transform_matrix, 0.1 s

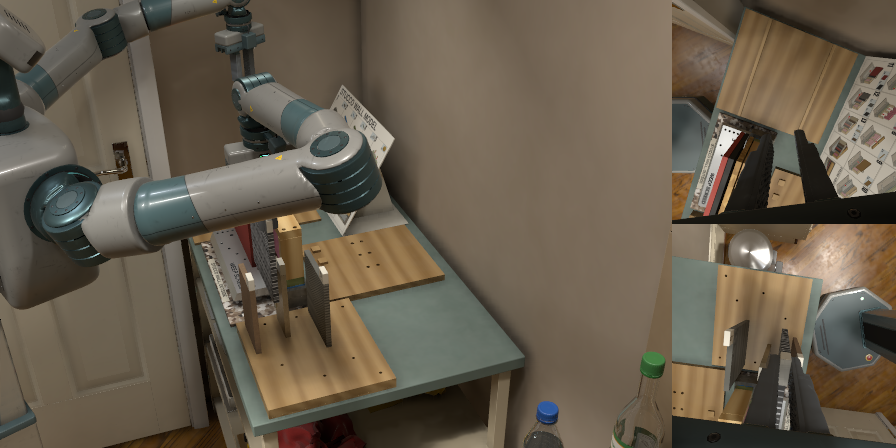R 423 -221 360, 0 -1 -100, -94 35 0, 11. L 753 364 374, 0 0 -100, 99 16 0, 26. Base. Camera -294 -1380 1146, 52 69 -51, 78 -62 -4
right matrix: -0.347 -0.938 -0.003 0.423 -0.938 0.347 -0.005 -0.221 0.006 0.001 -1.000 0.360; gripper: 0.011
left matrix: -0.155 0.988 -0.001 0.753 0.988 0.155 0.000 0.364 0.001 -0.001 -1.000 0.374; gripper: 0.026
base: 0.000 0.000 0.000

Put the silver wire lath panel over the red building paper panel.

right matrix: -0.347 -0.938 0.003 0.440 -0.938 0.347 0.000 -0.174 -0.001 -0.003 -1.000 0.412; gripper: 0.000
left matrix: -0.156 0.988 0.000 0.753 0.988 0.156 0.000 0.364 0.000 0.000 -1.000 0.373
